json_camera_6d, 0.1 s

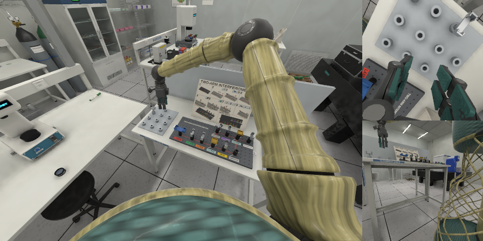R -130 -114 871, 0 71 70, 10 -70 71, 46. Base. Camera 1558, 0 -71 -71
{"arm": {"position": [-0.130, -0.114, 0.871], "rotation": [-0.995, -0.067, 0.074, 0.099, -0.699, 0.708], "gripper": 0.046}, "base": [0.000, 0.000, 0.000]}

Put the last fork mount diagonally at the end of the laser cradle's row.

{"arm": {"position": [-0.176, -0.138, 0.895], "rotation": [-0.972, -0.165, 0.170, 0.237, -0.688, 0.686], "gripper": 0.046}, "base": [0.000, 0.000, -0.001]}
